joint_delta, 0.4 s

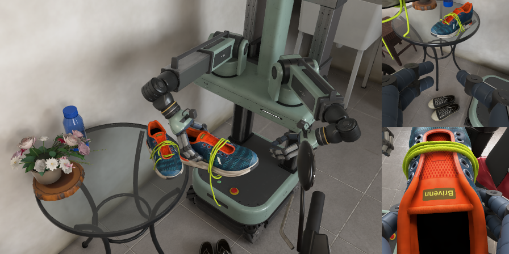R joints -15 103 238 47 -96 12, 638 170 947, -14 72 -68, 98 19 0, 73, tips 0 -49 145, 12 42 147, -12 41 147. L joints 51 95 6 59 -113 -10, 414 312 883, 39 -77 -51, -90 -43 -4, 30, tips 0 24 146, 12 -23 146, -12 -23 146. Torso joints 460. Camera 1319 698 1758, -58 -50 -64, -65 76 1

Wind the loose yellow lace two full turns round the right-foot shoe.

R589543473458488572485t500527497i500476496m500479497 L528510501501500495501t500501500i500499500m500500500
